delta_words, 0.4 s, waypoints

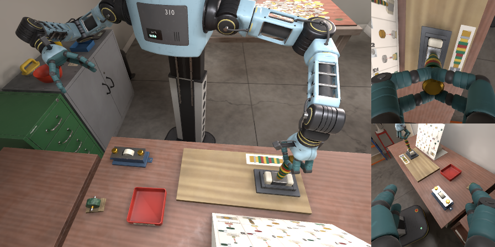R -413 391 567, 67 55 -50, -66 12 -74, 112, tips 19 -66 131, 19 66 131, -19 66 131, -19 -66 131. L 318 588 308, 0 100 0, -4 0 100, 0, tips 19 3 107, 19 -6 108, -19 -4 107, -19 7 109. Base. Camera 775, -4 76 64, 100 6 0

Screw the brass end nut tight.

R left 1 away 1 tipaway 0 L left 1 up 2 ccw 32 open 17t500515502i500489501m500485502r500511501 B500500500
